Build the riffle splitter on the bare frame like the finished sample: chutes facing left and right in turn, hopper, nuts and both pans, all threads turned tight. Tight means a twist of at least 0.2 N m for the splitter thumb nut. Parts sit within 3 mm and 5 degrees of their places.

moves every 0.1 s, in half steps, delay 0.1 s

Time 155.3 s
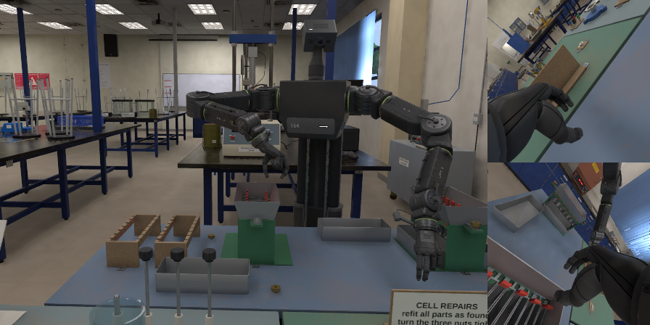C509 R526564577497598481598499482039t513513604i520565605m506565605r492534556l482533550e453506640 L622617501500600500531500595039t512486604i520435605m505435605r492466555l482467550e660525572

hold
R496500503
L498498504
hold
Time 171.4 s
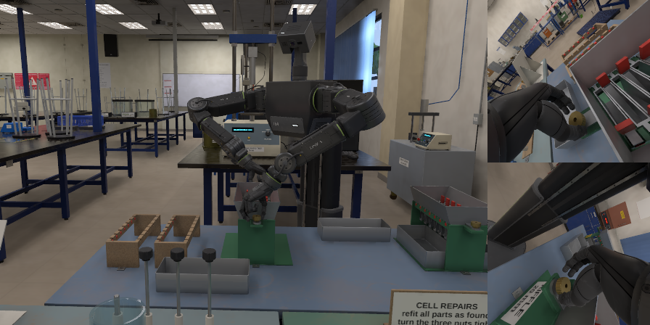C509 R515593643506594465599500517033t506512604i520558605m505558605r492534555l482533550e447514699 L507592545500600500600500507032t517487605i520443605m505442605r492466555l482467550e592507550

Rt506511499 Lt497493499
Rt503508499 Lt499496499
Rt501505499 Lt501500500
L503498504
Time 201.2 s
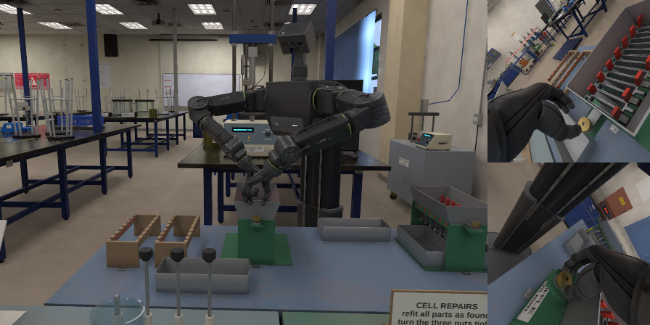C509 R513593640500598480600501503012t503528602i522553605m506553604r492534549l482533544e448512693 L510581548500600500595500467029t513481604i520440605m505440605r492466555l482468549e598507550

R500496504t519527487i495483494m499488494l500501499
hold
Rt517525487i496482493m498490495r500501499
Rt512521491i497485494m499492496
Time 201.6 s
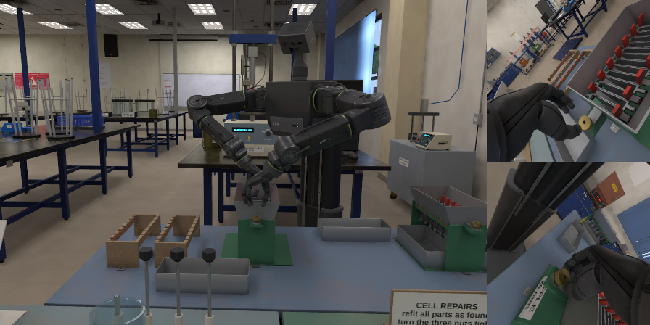C509 R513593639498598480600500493009t507530602i521555605m506549603r492535548l482534543e447511694 L509581548500600500595500467029t513481604i520440605m505440605r492466555l482468549e598507550

Rt506508498i499494499m500497499
Rt500499500i500501500m501501500r500499501
Rm501502500
Rt501499500i500502500m501502500
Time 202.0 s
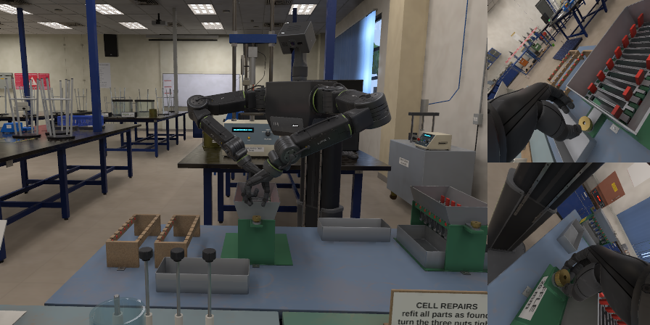C509 R513593639498598480600500493012t505528603i521555606m505549604r492535548l482534543e447511694 L510581548500600500594500467029t513481604i520440605m505440605r492466555l482468549e598507550

Rt502499500i500502500m500502500
Rt503495500i500505500m500504500l500499501
Rt507491501i499505500m500507500r500500503l500500502
Rt509491501i499502499m500508500l500499502
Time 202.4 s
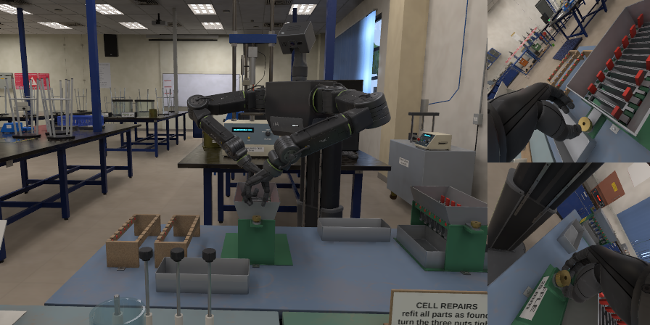C509 R513593640498598480600500492018t505525603i521559606m506554604r492534549l482534543e447511694 L509581548500600500594500467029t513481604i520440605m505440605r492466555l482468549e598507550

Rt508494501i499499500m500505501l500499505
Rt503499501r500500502
hold
R501496503t499502500m500499500r500500502
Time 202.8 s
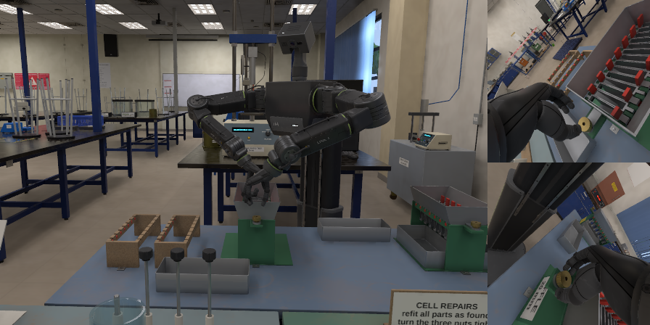C509 R513593640498598480600500492031t514517604i520560605m506561605r492534552l482533548e447511695 L509581548500600500594500467029t513481604i520440605m505440605r492466555l482468549e598507550

R501478503t499501500l501500501
R501456503r500500502
R501438503
R503434504
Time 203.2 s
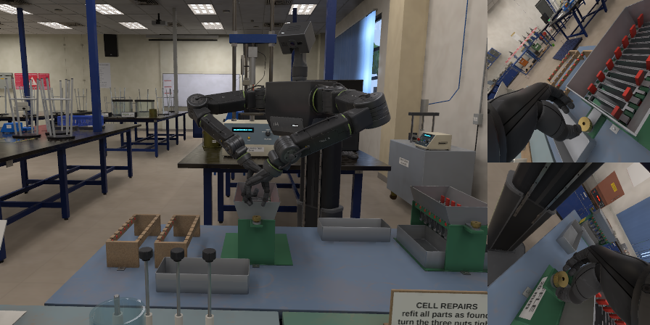C509 R513590640498598480600500492029t513518604i520560606m506560605r492534554l482533550e447509695 L509581548500600500594500467029t513481604i520440605m505440605r492466555l482468549e598507550

R503450504r500500501
hold
hold
hold
